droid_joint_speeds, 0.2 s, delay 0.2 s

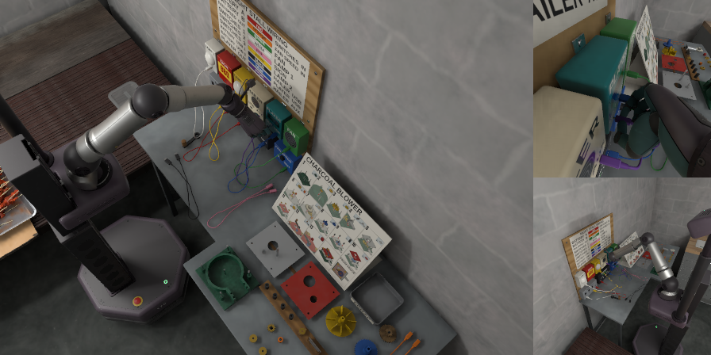R joints 26 50 29 85 93 -52 -27, 683 -188 192, 50 -3 -86, -7 -100 0, 0, tips 16 36 106, 18 56 108, 7 45 62, -10 43 56, -22 42 51. Torso joints 754. Base. Camera 27 -1000 1634, 32 39 -87, 79 -61 1

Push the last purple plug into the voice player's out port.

[-0.01, 0.02, 0.00, -0.03, 0.00, 0.00, -0.01, 1.00, 0.000, 0.000, 0.000, 0.000, 0.000, 0.000, 0.000, 0.000, 0.000, 0.000, 0.000, 0.000, 0.000, 0.000, 0.000, 0.000, 0.000, 0.000, 0.00]
